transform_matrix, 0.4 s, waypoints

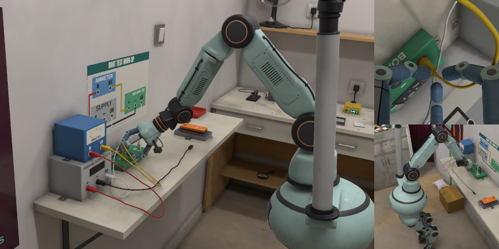R 591 90 65, 67 38 -64, 56 32 77, 18, tips 0 -18 133, 15 9 132, -15 8 133. Base. Camera -105 1250 644, 35 -88 -33, -92 -39 7
matrix: -0.495 0.558 0.666 0.591 0.869 0.318 0.379 0.090 0.000 0.767 -0.642 0.065; gripper: 0.018; thumb: 0.000 -0.018 0.133; index: 0.015 0.009 0.132; middle: -0.015 0.008 0.133
base: 0.000 0.000 0.000

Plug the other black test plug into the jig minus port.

matrix: -0.495 0.558 0.666 0.586 0.869 0.318 0.379 0.087 0.000 0.766 -0.642 0.068; gripper: 0.023; index: 0.016 0.010 0.133; middle: -0.016 0.010 0.133
